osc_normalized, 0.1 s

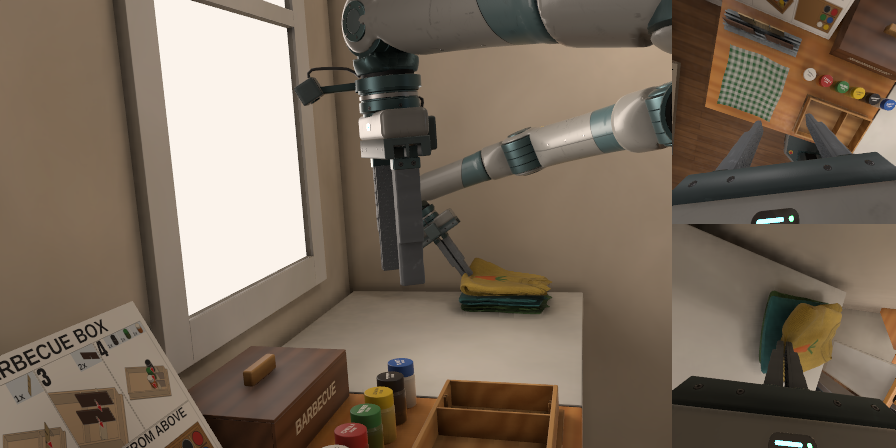R 453 -714 869, -53 12 -84, -83 15 54, 3. L 575 347 1112, -1 1 -100, 27 -96 -1, 80. Base. Camera 543 1076 1258, 14 -98 -13, -99 -13 -8

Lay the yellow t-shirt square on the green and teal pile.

[0.010, -0.002, -0.026, 0.004, 0.007, -0.002, 0.98, 0.000, 0.000, 0.000, 0.000, 0.000, 0.000, -0.25, 0.000, 0.000, 0.000]
